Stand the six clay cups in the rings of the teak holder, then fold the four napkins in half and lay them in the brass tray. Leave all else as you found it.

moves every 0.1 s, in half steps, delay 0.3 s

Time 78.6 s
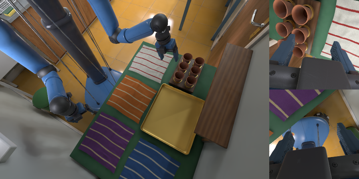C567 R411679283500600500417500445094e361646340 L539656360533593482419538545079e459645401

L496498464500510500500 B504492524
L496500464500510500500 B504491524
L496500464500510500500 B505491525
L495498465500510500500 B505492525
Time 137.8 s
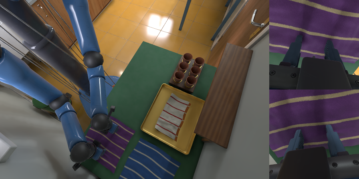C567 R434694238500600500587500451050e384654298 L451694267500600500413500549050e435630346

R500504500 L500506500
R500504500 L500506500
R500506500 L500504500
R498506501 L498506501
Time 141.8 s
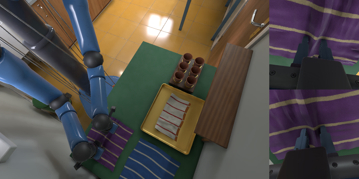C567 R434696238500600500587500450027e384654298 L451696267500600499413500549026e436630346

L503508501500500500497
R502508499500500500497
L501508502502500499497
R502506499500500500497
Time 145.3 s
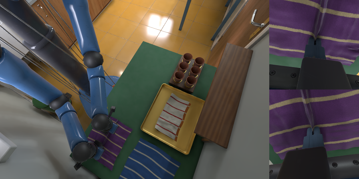C567 R434695238501600500587499451002e384654298 L451695267501600500413501549002e435630346

R500472500496500491500 L503472501497498493500
R504470498493500490500 L504470498495500489500
R505466496493500490500 L505466496492500488500
R505464496494500487500 L505464496492500488500
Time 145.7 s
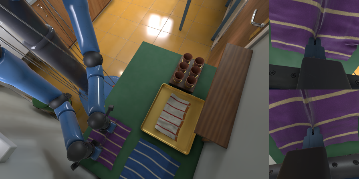C567 R434690238506600497587493451002e383654299 L451690267506600497413506548002e434632347

R505462497494500487500 L504464498494500487500
R508462498492500488500 L506464499494500487500
R509464500492500488500 L511462499494500487500
R513462500493500486500 L513462500493500486500
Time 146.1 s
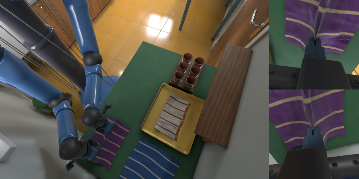C567 R435683237515599492586483452002e382655300 L452683266515599492414517548002e432634350

R518460500493500486500 L516460501491500486500
R522458505491500486500 L522458505491500486500
R528456509492498488500 L528458509494498487500
R533458509494498487500 L532460511494498487500
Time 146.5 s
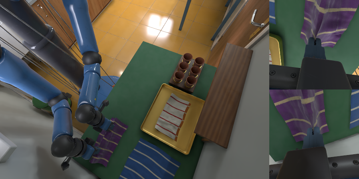C567 R438674237525596487584472453002e381655301 L454674266524596487416528547002e431635351

R533460509494500487500 L534460511494500487500
R531464510495500489500 L531464510495500489500
R527468510496500491500 L526468508496500491500
R520476506497500493500 L519476507497500493500
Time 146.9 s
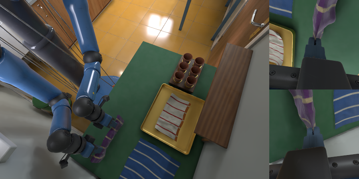C567 R444665238534592482581461455002e382655301 L461665268534592482419538544002e431637353

R513484505 L513484505
R505492502499500498500 L507492501499500498500
hold
hold
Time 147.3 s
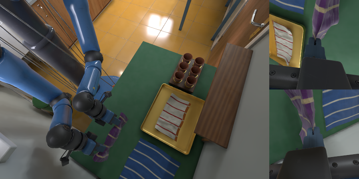C567 R450659240539589479578455456002e384654300 L466659270539590479422544543002e432638355

L498500501
R500500500
hold
hold
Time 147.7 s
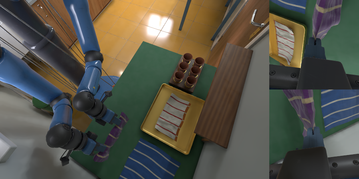C567 R450658240540589479578455456002e384654300 L466658270540589479422545543002e432638355

R509498509499500498500 L508500507499500498500
R517498518496500497500 L517498518498500496500
R531496532496500495500 L531496532497500495500
R543496544497500493500 L543494544497498493500
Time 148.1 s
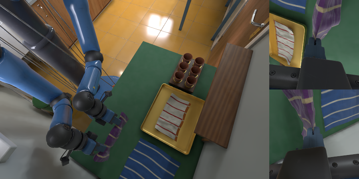C567 R450658240540589479578455456002e384654300 L466658270540589479422545543002e432638355

R550496549496498491500 L550494549496498491500
R551496551496498491500 L551494551496500491500
R551494551496500491500 L551496551496500491500
R550494549496500491500 L550496549496500491500
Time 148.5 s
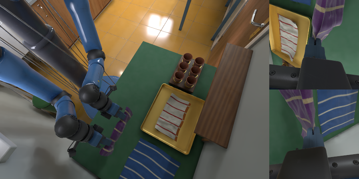C567 R458657248544587476576450458002e384655303 L474657278544587477424549542002e433642360

R550494549497500493500 L550494549496500491500
R553494550497500493500 L551494551495500494500
R553494550494498492500 L553494550495500494500
R553494550494498492500 L553494548496498491500
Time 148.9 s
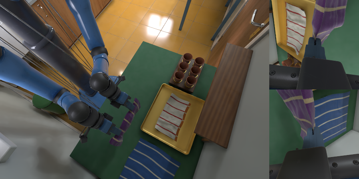C567 R469656259549583473573444460002e384655306 L485656289549583474427556540002e435647369

R556496544495500489500 L554494545495498489500
R560496538495500489500 L558496539495500489500
R564496532495500489500 L563496530494500487500
R569496525494500487500 L568496523493500486500
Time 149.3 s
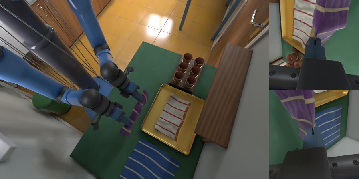C567 R481655270554579470569438463002e387655309 L497655300554579471431561537002e437650378

R571498515493498486500 L572496517493500486500
R570498509491498486500 L573498510493500486500
R571496506491500485500 L572498503491500486500
R573496501492500484500 L572498502491500486500
